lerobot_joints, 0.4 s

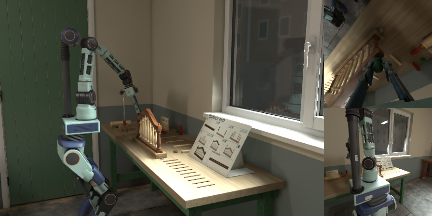R joints -56 2 -37 132 -25 36 66, 419 57 244, 30 -17 -94, 48 88 0, 28. Torso joints 326. Base. Camera -250 -2065 592, 37 92 -15, 93 -38 0
{"j1.pos": -55.7, "j2.pos": 1.7, "j3.pos": -37.2, "j4.pos": 131.7, "j5.pos": -24.6, "j6.pos": 35.6, "j7.pos": 65.9, "grip.pos": 20, "t1.pos": 326.0, "forward.pos": 0.0, "left.pos": 0.0, "turn_left.pos": 0.0}

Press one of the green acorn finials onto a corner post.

{"j1.pos": -55.0, "j2.pos": 4.1, "j3.pos": -37.2, "j4.pos": 132.8, "j5.pos": -23.7, "j6.pos": 32.3, "j7.pos": 65.6, "grip.pos": 0, "t1.pos": 326.0, "forward.pos": -0.1, "left.pos": -0.2, "turn_left.pos": 0.0}
